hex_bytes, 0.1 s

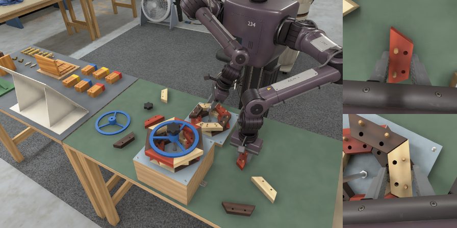R 143 768 932, -41 91 1, 3 0 100, 41. L 245 806 639, 0 100 0, -84 0 55, 32. Base. Camera 822, -4 65 76, 100 5 0

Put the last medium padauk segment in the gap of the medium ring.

8117FF7E280080080093A8028017D2800800800FFF800800800
